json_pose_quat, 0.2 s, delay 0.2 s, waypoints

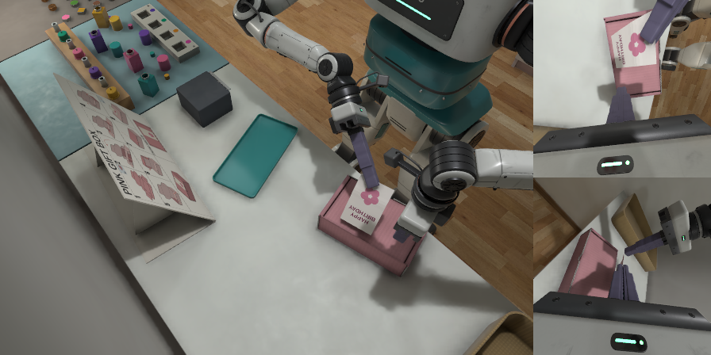R 391 174 168, 30 83 -48, 64 19 74, 0. L 421 290 138, 2 -7 -100, -96 -29 0, 0. Base. Camera 828 430 910, -31 -46 -84, -79 61 -5
{"right": {"position": [0.391, 0.174, 0.168], "rotation": [0.058, -0.380, -0.771, -0.508], "gripper": 0.000}, "left": {"position": [0.421, 0.290, 0.138], "rotation": [0.020, 0.802, -0.596, 0.029], "gripper": 0.000}, "base": [0.000, 0.000, 0.000]}

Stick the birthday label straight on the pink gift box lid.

{"right": {"position": [0.391, 0.182, 0.167], "rotation": [0.059, -0.378, -0.771, -0.508], "gripper": 0.004}, "left": {"position": [0.422, 0.290, 0.138], "rotation": [0.019, 0.801, -0.598, 0.028]}}
